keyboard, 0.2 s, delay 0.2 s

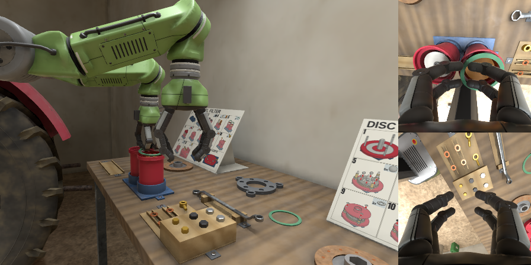R -30 110 479, -1 100 0, 99 1 16, 39, tips 18 -27 147, 18 27 146, -18 28 146, -18 -28 146. L -169 171 784, -4 100 7, 55 8 -83, 6, tips 18 12 131, 18 -10 130, -18 -12 130, -18 12 130. Base. Camera 1109, 0 14 99, 100 -2 0

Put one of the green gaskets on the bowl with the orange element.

L> a1 f4 k1 x6
